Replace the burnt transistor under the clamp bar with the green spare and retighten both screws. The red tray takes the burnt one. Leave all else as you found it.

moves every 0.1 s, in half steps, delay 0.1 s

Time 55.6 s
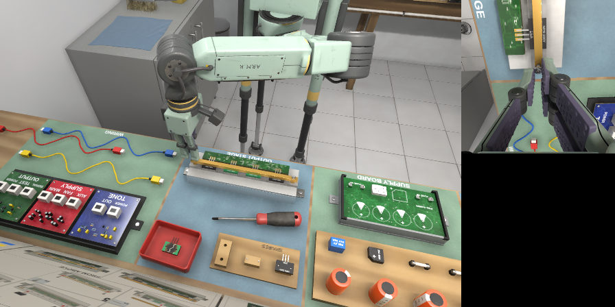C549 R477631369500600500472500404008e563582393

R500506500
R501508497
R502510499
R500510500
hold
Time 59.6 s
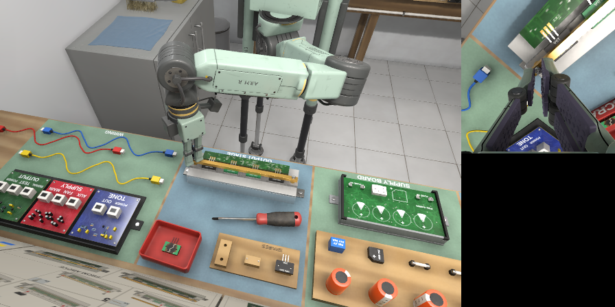C549 R477633368500600500553500415007e562594387

R502500499500464500507
R503500497500428500500e507476510
R505502496500396500500
R505502498500378500500
R506500499500376500500
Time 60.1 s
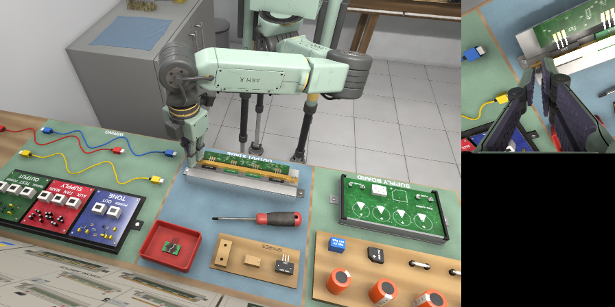C549 R478634367500600500586500449010e563590389

R507498501500378500500
R507500501500378500500e509486509
R505500502500378500500e509494505
R505500502500376500500e506506499
R504500505500376500500e506496504
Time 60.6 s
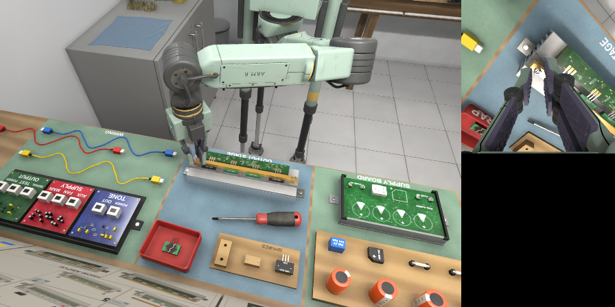C549 R479634367500600500584500555015e565584392

R503502507500376500500e504504500
R502500505500376500500e503496503
R501500506500378500500e502504499
R499498507500378500500e501496502
R496500506500378500500e499502498
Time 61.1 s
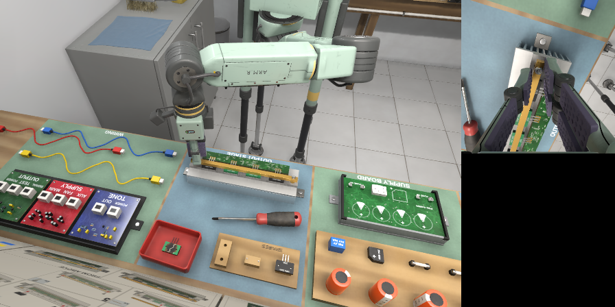C549 R480634369500600500486500599015e567584393

R495500504500376500500e498496501
R495502504500376500500e497504497
R495500504500376500500e496496500
R495500502500374500500e495502498
R494500501500374500500e492502497
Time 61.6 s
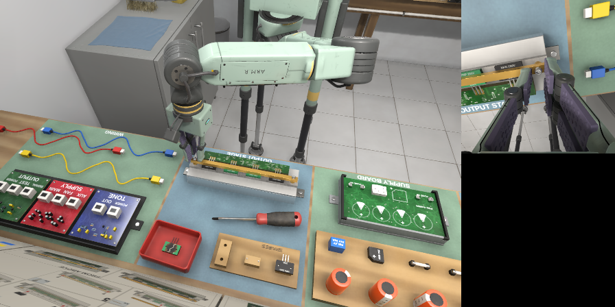C549 R479634370500600500405500532015e566584392

R493500499500376500500e491506495
R492500497500378500500e494492501
R494500496500378500485e495500498
R496500495500392500500
R498500496500416500500
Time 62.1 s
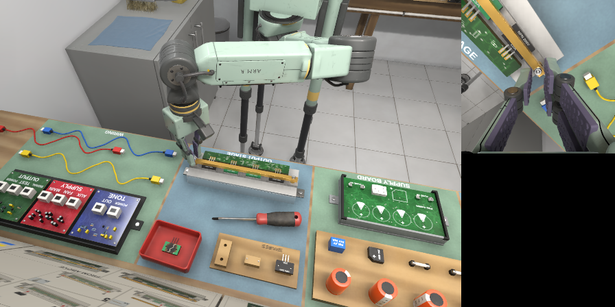C549 R477634370500600500430500429015e564584392

R500498500500496500500e501504497
R503498503500576500500
R504498505500616500500
R506498504500624500500
R505498502500622500500
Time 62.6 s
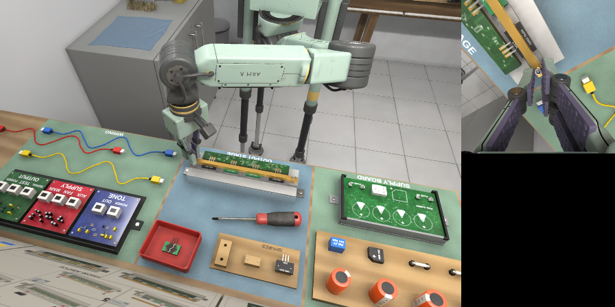C549 R477634370500600500421500439008e564587391

R507498501500624500500
R506498499500624500500e505514498
R506498499500624500500
R505498498500622500500e503498503
R505498496500622500500e503496503
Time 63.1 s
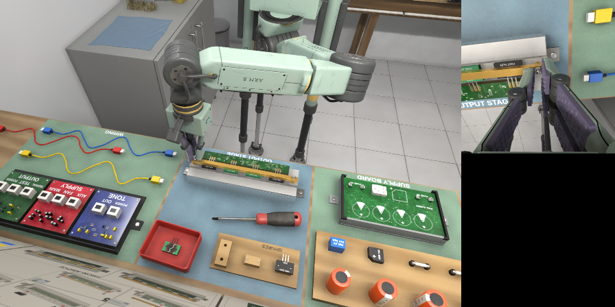C549 R479634370500600500411500545008e565594389

R504498494500622500500e503494503
R504498494500624500500e501494502
R501498493500622500500
R499498494500622500500e498496501
R498498495500622500500
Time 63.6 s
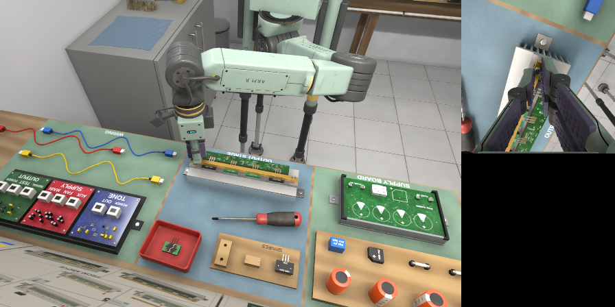C549 R480634368500600500502500600008e566594389

R498498495498624501500e496492502
R496498495500624500500e496496500
R494498496500626500500e495502498
R495498498500624500500e495500498
R493498499500624500500
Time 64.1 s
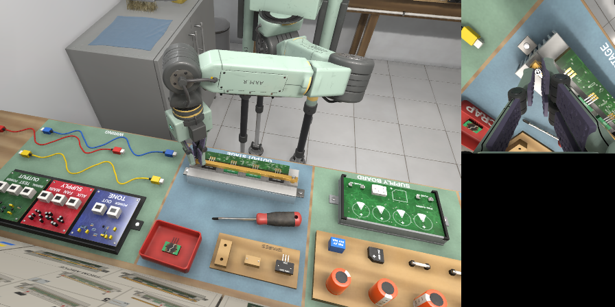C549 R479634367500600500591500542008e564593389

R494498501500624500500e496496500
R495498502500622500500e498496501
R495498502500622500500
R495498504501616502500
R497498503500576500500
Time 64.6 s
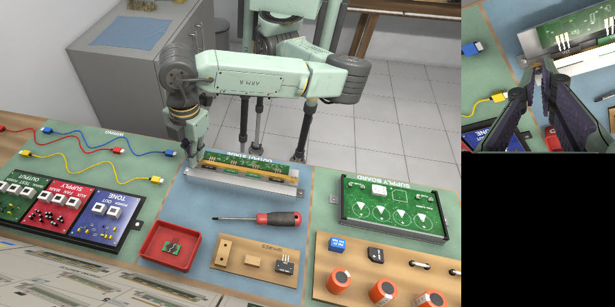C549 R477634367500600500578500437008e563594388

hold
R500498500500504500500
hold
hold
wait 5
R502496499500484500510
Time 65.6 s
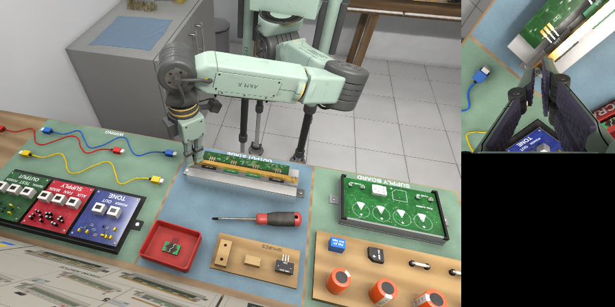C549 R477634368500600500553500415008e562597387

R501496497500464500506
R503496497500428500500
R505496496500398500500e510468513
R507496497500380500500
R508496498500376500500
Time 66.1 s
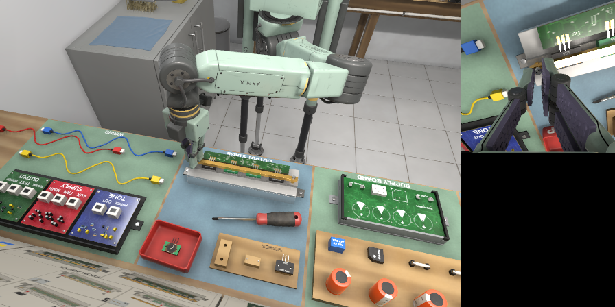C549 R478634367500600500591500458010e563593388

R507500501500374500500
R505502502500378500500
R505500502500376500500e507480510
R506498504500374500500e508488507
R504500505500376500500e507502501
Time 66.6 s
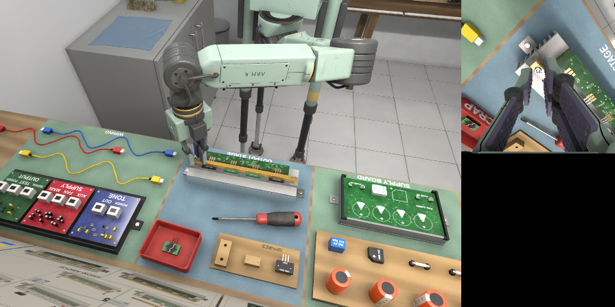C549 R479634367500600500577500564014e565585392

R503500507500376500500e506496504
R501500506500378500500e504504500
R501500506500378500500e503496503
R499500507500374500500e502504499
R498500505500374500500e499496503
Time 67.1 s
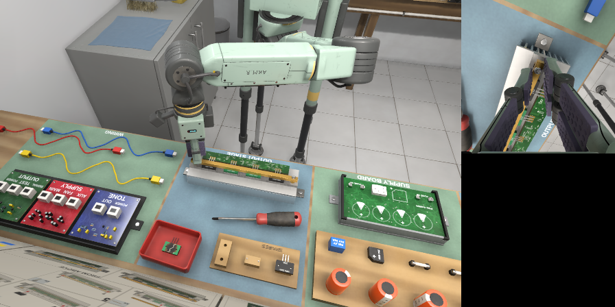C549 R480634369500600500476500597014e566584392

R495500504500378500500e497502499
R495500504500376500500e496494502
R494500505500376500500e497502497
R495500502500376500500e495498498
R493500499500376500500e493508494
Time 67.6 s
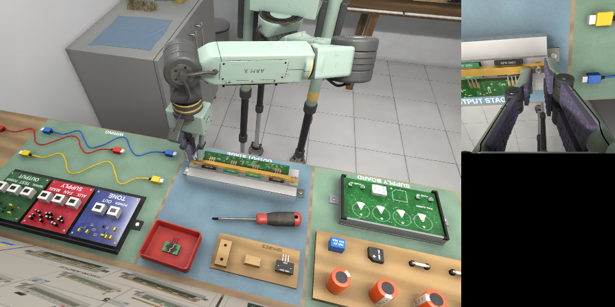C549 R479634370500600500402500519014e566584392

R493500499500378500500e493498499
R493500499500376500500e494506496
R494498496500378500486
R496500495500390500500e496482506
R498500496500418500500e497498499
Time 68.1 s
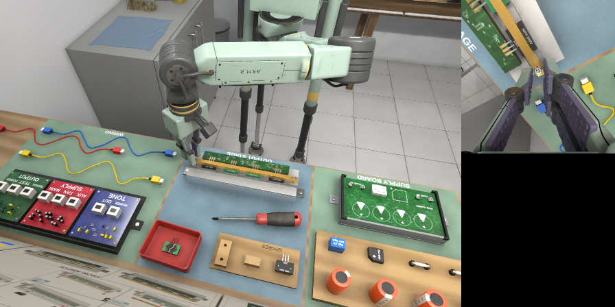C549 R477634369500600500438500422011e564584392

R500500500500498500500e500534485
R502500504500576500500
R504500505500616500500e504530489
R506500504500624500500
R505500502500622500500
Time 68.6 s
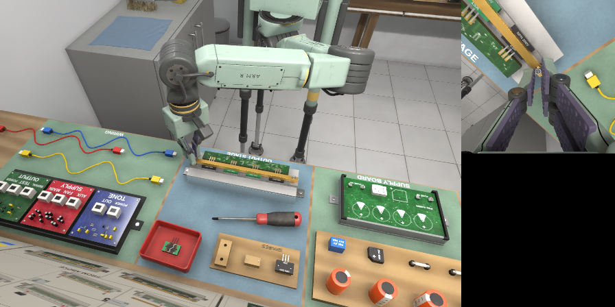C549 R478634370500600500415500448008e564589390

R507500501500624500500
R506500499500626500500e505516496
R506500499502624499500e507490506
R505500498502622499500
R506500495500626500500e506494504
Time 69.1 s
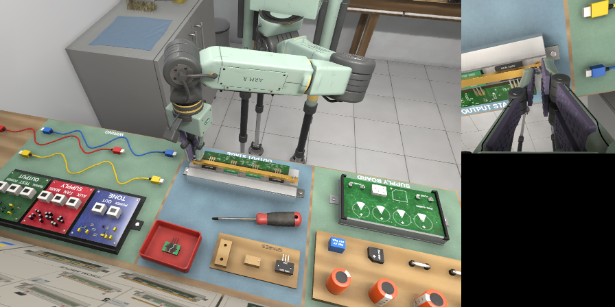C549 R479634370500600500416500555008e565593389

R505500496500622500500e503498501
R504500494500622500500e501496502
R501500493500624500500e500500500
R501500493500622500500e497502499
R499500494500624500500e498496501
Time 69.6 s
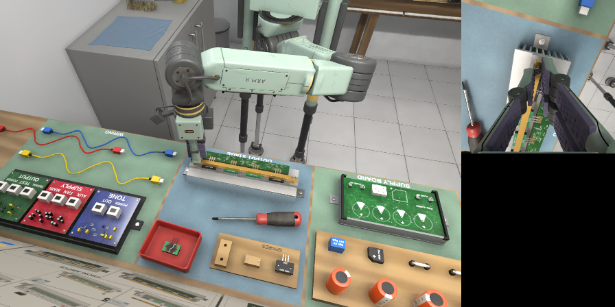C549 R480634368500600500512500599008e566593389

R498500495500624500500
R496500495500622500500e495498498
R496500495500624500500e493496499
R494500496498624501500e496496500
R495500498498624501500e496498500
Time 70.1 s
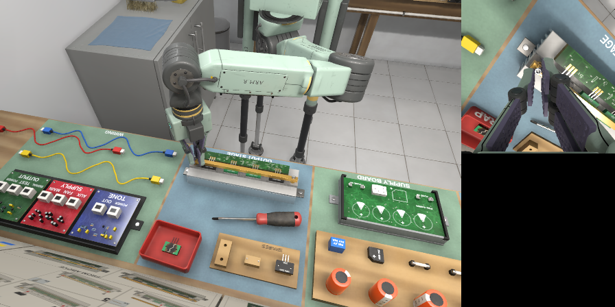C549 R479634367500600500595500532008e565593389

R494500501498624501500
R494500501500622500500e496498500
R495500502500622500500e496496500
R495500504500614500500
R497500503500574500500
